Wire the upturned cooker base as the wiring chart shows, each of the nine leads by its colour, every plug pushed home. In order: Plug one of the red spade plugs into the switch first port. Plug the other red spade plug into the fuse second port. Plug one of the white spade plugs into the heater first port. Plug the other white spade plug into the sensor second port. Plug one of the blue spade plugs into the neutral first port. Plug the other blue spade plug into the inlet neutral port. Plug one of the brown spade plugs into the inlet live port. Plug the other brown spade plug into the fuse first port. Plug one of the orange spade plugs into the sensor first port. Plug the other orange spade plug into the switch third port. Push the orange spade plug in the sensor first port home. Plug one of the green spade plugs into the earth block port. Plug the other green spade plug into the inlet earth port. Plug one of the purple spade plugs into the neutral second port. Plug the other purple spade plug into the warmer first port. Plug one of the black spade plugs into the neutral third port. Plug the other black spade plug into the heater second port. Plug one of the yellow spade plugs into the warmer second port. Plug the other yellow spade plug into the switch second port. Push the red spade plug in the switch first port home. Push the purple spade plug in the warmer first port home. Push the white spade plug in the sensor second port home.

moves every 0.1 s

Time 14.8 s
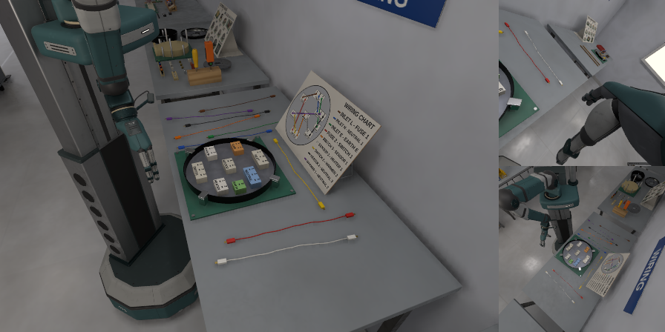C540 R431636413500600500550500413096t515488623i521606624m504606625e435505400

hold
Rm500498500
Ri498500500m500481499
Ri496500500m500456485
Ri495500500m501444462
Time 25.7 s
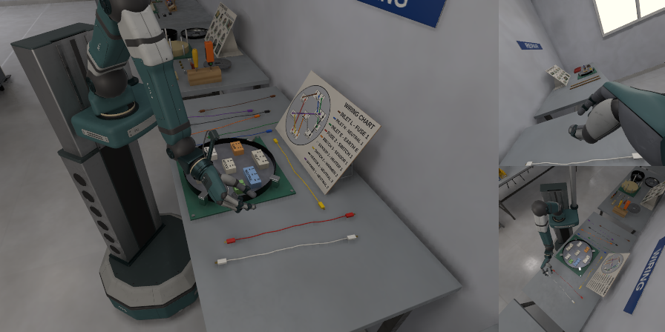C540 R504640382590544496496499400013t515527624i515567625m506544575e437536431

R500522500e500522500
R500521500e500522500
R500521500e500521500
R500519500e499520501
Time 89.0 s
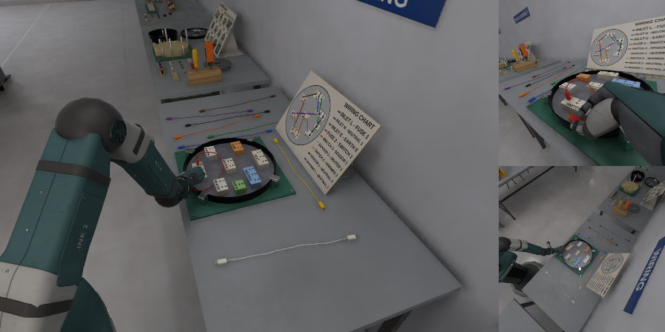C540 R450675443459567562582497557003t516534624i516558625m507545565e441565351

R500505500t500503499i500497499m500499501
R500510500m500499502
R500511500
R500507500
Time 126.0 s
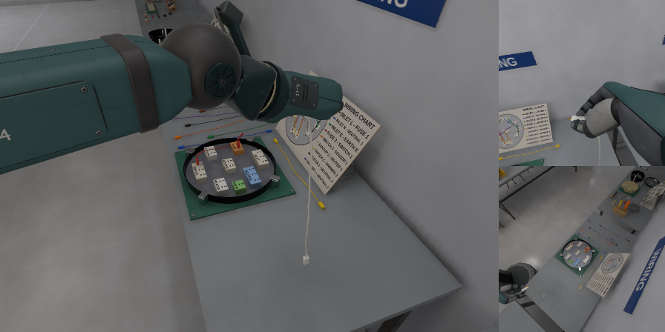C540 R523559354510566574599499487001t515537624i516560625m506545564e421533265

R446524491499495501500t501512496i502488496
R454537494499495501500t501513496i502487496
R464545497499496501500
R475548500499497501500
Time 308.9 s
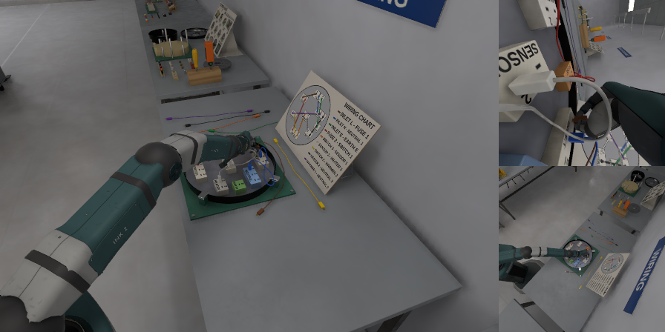C540 R511676485559575529482477596000t509539623i516558625m507545563e455601371

R501508499
hold
hold
R501505499t510529486i506469484m500500501
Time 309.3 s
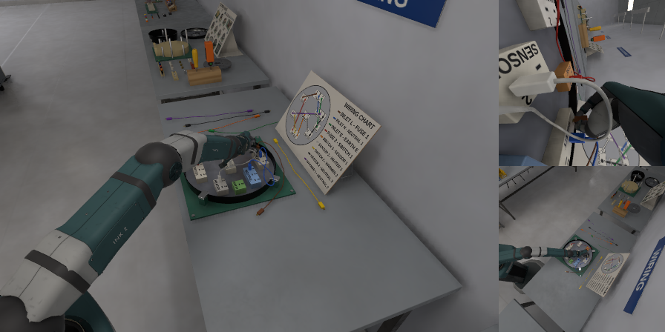C540 R511676485559575529483476596000t508539623i516558625m507545563e455601371

R501502500t508515494i503482492m500500502
Rt507498500i500498499m500499506
R500501500498499499500t506492501i499504500m500499506
R500492502487494495500t507492501i500505500
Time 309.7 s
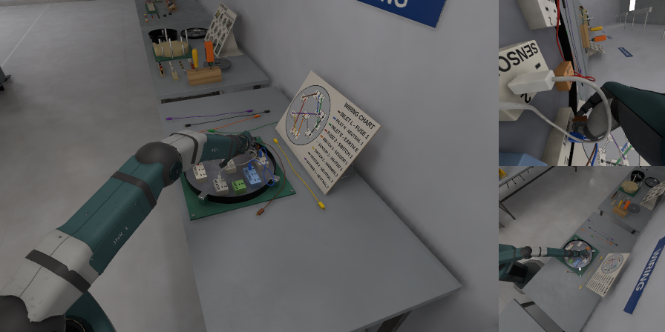C540 R511676484559576528481480596003t513534623i515561625m507544568e455600371

R501482504478488491500t505493501i499504500
R500479503483490492500t503495501i500502500m500500502
R499487501t501496501i499500500m500500502
R499494501499499500500t499500500i500499500
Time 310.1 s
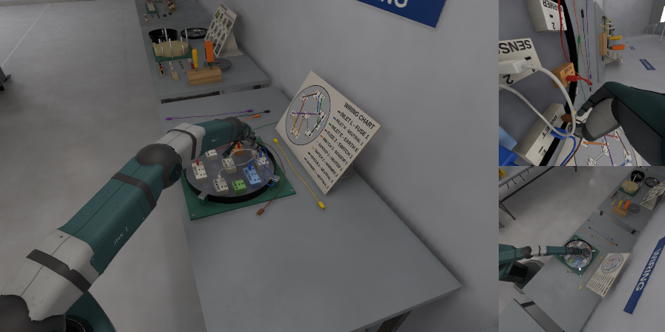C540 R511670485563575520470500595011t517528625i515564625m507544571e455602371

Rt498502500m499500502
Rm499500502
R500500499500500500500m500500502
Rm500500502
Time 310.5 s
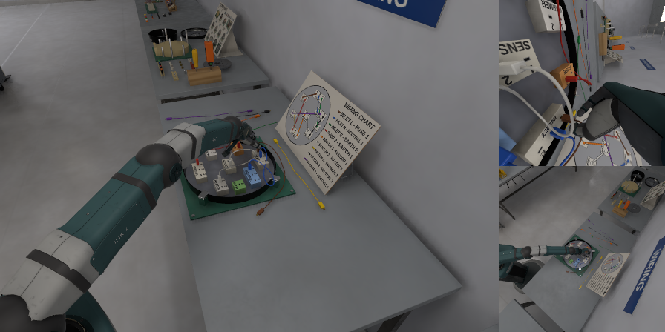C540 R511670485563575519470500595008t516530625i515563625m506544573e455602371

hold
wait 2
R501500500
R502500499
hold
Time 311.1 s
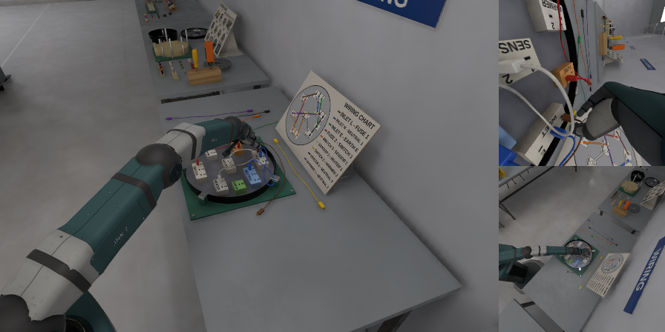C540 R511670485563575519470501595008t515530625i515563625m506544574e455602371

hold
R500500500
hold
Rt500505500i501496500
hold
Rt499505500i500496500
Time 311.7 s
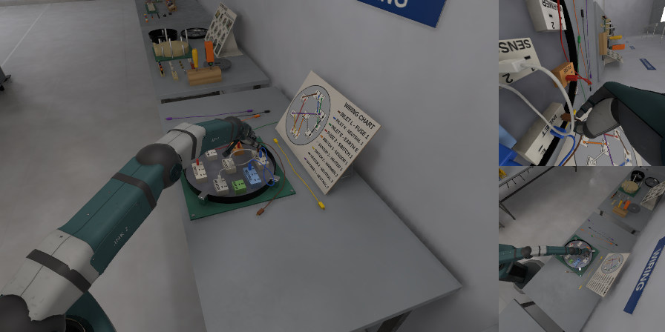C540 R511670485563575519470501595003t516534625i516560625m506544574e455602371

Rt500505500i500496500
Rt500505500i500496500
Rt500505500i500495500
Rt500505500i501495500
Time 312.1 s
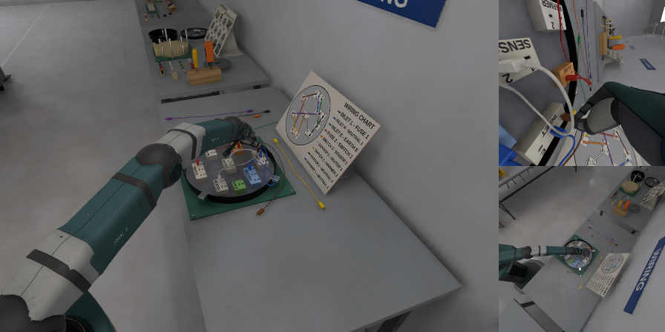C540 R511670485563575519470501595000t515539625i516556626m506544574e455602371

Rt500506500i501495500
Rt500507499i501494499
Rt500507499i501493498
Rt500506498i500495498
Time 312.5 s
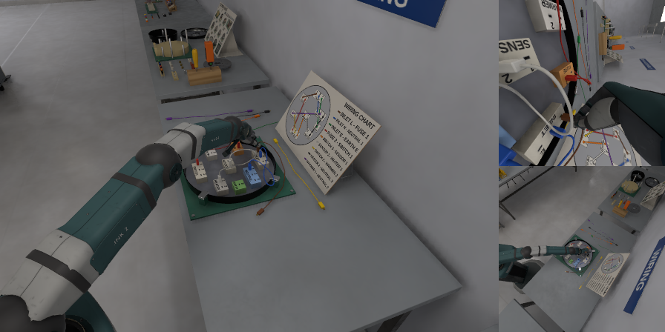C540 R511669485563575519470500595000t515540626i516554626m506544574e455602371

Rt501510496i502490497m500500499
Rt501514495i502485495m500500497
Rt501512496i502487496
Rt501513495i502488495m500500497
